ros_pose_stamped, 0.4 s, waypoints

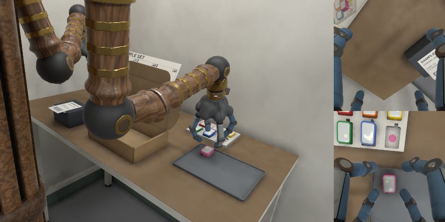R 591 -226 874, 25 2 -97, -62 -76 -18, 78, tips 0 -49 179, 49 0 179, 0 49 179, -49 0 179. L 476 439 967, 0 0 -100, 0 -100 0, 195, tips 0 110 179, 110 0 179, 0 -110 179, -110 0 179. Base. Camera -220 -588 1319, 75 54 -38, 61 -78 9
right_pose: {position: {x: 0.5913, y: -0.2259, z: 0.8737}, orientation: {x: -0.931, y: 0.342, z: -0.116, w: 0.055}}
right_gripper: {position: 0.0777}
right_thumb: {thumb_x: 0.0000, thumb_y: -0.0486, thumb_z: 0.1788}
right_index: {index_x: 0.0492, index_y: 0.0003, index_z: 0.1785}
right_middle: {middle_x: 0.0002, middle_y: 0.0487, middle_z: 0.1786}
right_ring: {ring_x: -0.0488, ring_y: -0.0001, ring_z: 0.1788}
left_pose: {position: {x: 0.4758, y: 0.4394, z: 0.9670}, orientation: {x: -1.000, y: 0.000, z: 0.001, w: 0.000}}
left_gripper: {position: 0.1954}
left_thumb: {thumb_x: 0.0000, thumb_y: 0.1098, thumb_z: 0.1788}
left_index: {index_x: 0.1097, index_y: 0.0000, index_z: 0.1788}
left_middle: {middle_x: 0.0000, middle_y: -0.1098, middle_z: 0.1788}
left_ring: {ring_x: -0.1098, ring_y: 0.0000, ring_z: 0.1788}
base: {forward: 0.0000, left: 0.0000, turn_left: 0.000}

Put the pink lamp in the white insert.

right_pose: {position: {x: 0.5886, y: -0.2245, z: 0.8331}, orientation: {x: -0.931, y: 0.341, z: -0.116, w: 0.055}}
right_gripper: {position: 0.0774}
right_thumb: {thumb_x: 0.0000, thumb_y: -0.0487, thumb_z: 0.1788}
right_middle: {middle_x: 0.0005, middle_y: 0.0489, middle_z: 0.1786}
right_ring: {ring_x: -0.0489, ring_y: -0.0001, ring_z: 0.1787}
left_pose: {position: {x: 0.4758, y: 0.4395, z: 0.9670}, orientation: {x: -1.000, y: 0.000, z: 0.000, w: 0.000}}
base: {forward: -0.0002, left: 0.0000, turn_left: 0.000}
